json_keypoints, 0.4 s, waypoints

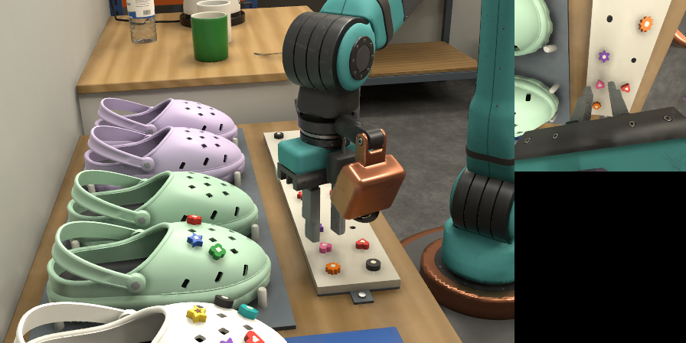R 342 526 41, 0 0 -100, -77 -64 -1, 27. Camera 264 1239 446, 20 -89 -41, -98 -21 -3
{"arm": {"points": [341.1, 525.9, 161.5, 359.7, 541.6, 41.6, 323.3, 511.3, 41.4]}}

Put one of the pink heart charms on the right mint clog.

{"arm": {"points": [343.2, 527.9, 142.8, 361.5, 543.5, 22.9, 325.3, 513.0, 22.7]}}
